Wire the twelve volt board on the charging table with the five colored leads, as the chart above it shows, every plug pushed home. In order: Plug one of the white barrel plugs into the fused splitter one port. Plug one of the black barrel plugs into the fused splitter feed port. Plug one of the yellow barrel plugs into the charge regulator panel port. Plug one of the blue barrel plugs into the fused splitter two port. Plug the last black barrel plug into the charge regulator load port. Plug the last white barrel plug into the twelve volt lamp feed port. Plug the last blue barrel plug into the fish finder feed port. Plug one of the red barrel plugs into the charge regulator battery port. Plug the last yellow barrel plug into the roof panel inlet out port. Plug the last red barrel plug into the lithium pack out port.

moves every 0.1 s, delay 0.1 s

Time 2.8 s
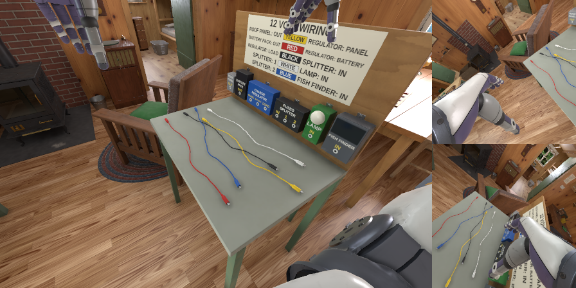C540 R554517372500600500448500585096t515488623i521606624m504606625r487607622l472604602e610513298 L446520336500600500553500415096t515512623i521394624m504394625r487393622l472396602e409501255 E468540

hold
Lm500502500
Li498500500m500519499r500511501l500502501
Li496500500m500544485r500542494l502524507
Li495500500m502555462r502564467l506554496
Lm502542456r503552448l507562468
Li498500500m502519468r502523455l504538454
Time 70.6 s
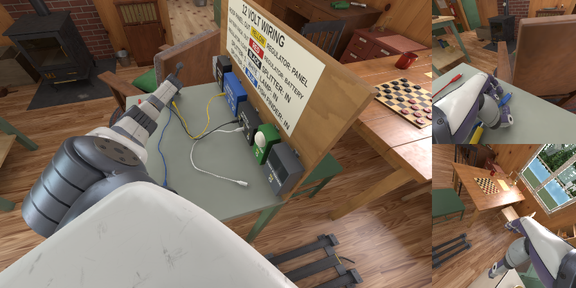C552 R653513214500600500569500572096t515488623i521606624m504606625r487607622l472604602e596509141 L441652455522585548591500459018t517476607i517430608m507457574r490460566l479461559e441595340 E544552

hold
Lt500495500i500505500
hold
hold
Li501505500
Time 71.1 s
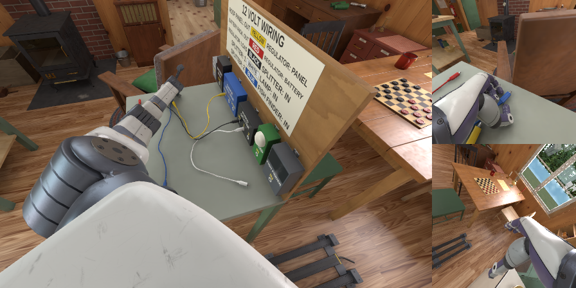C552 R653513214500600500569500572096t515488623i521606624m504606625r487607622l472604602e596509141 L441654456522585549591500459015t518475606i517432607m507457574r490460566l479461559e442595342 E544552

hold
L500502500500501500500t499503500i500504500
Li500504500
L499502500500500500500i500504500
Li500504501
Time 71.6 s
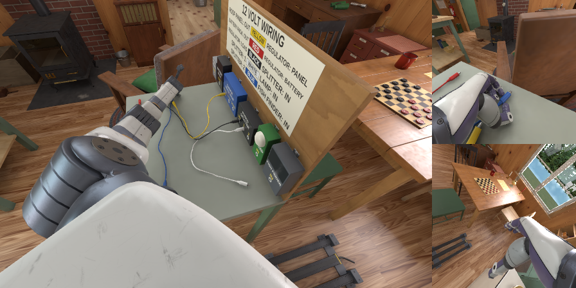C552 R653513214500600500569500572096t515488623i521606624m504606625r487607622l472604602e596509141 L441654456522585549591500458010t518473606i518439607m507457574r490460566l479461559e442595341 E544552

Li500504501
Li500505500
Li501505500
Li501505500
Lt500494499i501505497m500500499r500500499l500500499
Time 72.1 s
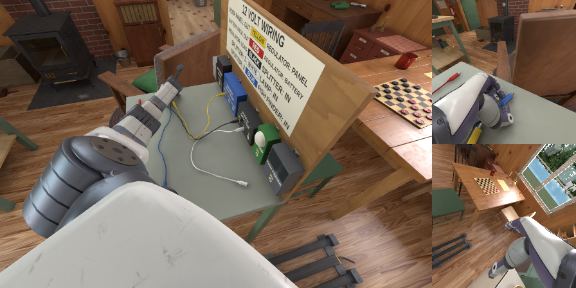C552 R654513214500600500569500572096t515488623i521606624m504606625r487607622l472604602e596509141 L440654456522585549591500459009t517474606i519445608m507457574r490460566l479461559e442595341 E544552

Lt501487496i502510493m500500497r500500497l500500498
Lt501481493i503514489l501500497
L500502500t501485493m500500497r500500497
Lt501484492i504518488m500500497r500500497l501499497
Li504519487m500500497r500500497
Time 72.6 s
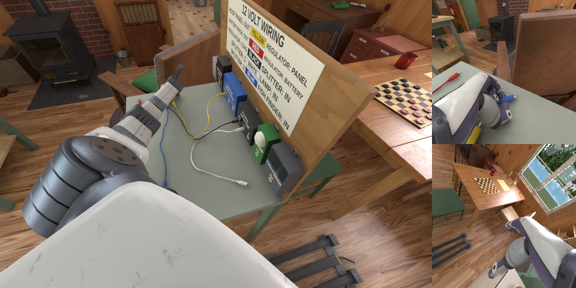C552 R653513214500600500569500572096t515488623i521606624m504606625r487607622l472604602e596509141 L441654456522585549591500459001t518468606i519446608m507457571r490460563l479461557e442595341 E544552

Lm500500497r500500497l500500498
Lm500500497r500500497l500500498
hold
Lm500500497r500499498l500499498
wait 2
L500497499m500499498r499499499l500499499
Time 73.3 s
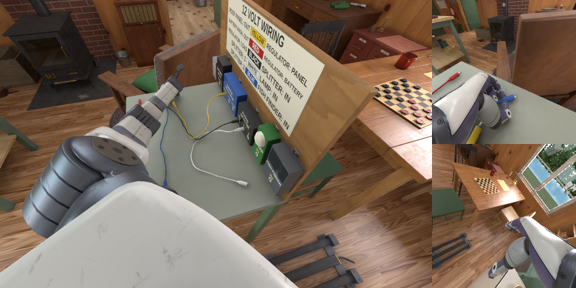C552 R653513214500600500569500572096t515488623i521606624m504606625r487607622l472604602e596509141 L441653456522585549591500459001t518467607i519446609m507456565r491459558l479460552e442595341 E544552

L502489497500501500500
L504480495500503500500t501488492i504519486r499499499
L506474491499505500500t501492495i503515490m500499499r500499499l500499499e472496491
L513474479499508501500t500496496i502512492
L521479467499511501500t501495496r500499499
